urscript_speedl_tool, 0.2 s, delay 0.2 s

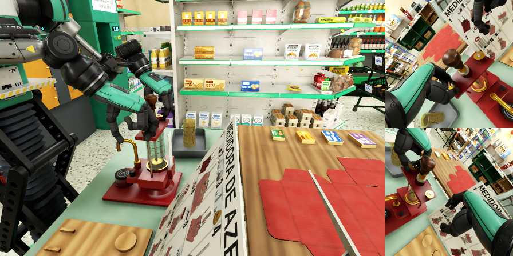R -141 224 449, 1 100 0, 95 -1 33, 44, tips 15 17 124, 24 76 125, 6 77 125, -10 40 66, -22 39 60. L -109 247 647, 0 100 1, -91 0 42, 12, tips 29 -31 123, 21 -65 125, 5 -50 120, -10 -42 56, -22 -41 51. Camera 1255, -1 41 91, 100 1 0

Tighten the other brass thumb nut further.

speedl(in_tool([-0.002, -0.001, 0.000, 0.00, 0.00, 0.00]), a=5) # right
rq_move(137) # right
set_thumb([0.000, 0.000, 0.000]) # right
set_index([0.000, 0.000, 0.000]) # right
set_middle([0.000, 0.000, 0.000]) # right
set_ring([0.000, 0.000, 0.000]) # right
set_little([0.000, 0.000, 0.000]) # right
speedl(in_tool([0.004, 0.000, 0.001, -0.01, 0.00, 0.17]), a=5) # left
rq_move(254) # left
set_thumb([-0.014, 0.009, 0.008]) # left
set_index([0.002, -0.025, 0.013]) # left
set_middle([0.002, -0.021, 0.013]) # left
set_ring([0.000, 0.000, 0.000]) # left
set_little([0.000, 0.000, 0.000]) # left
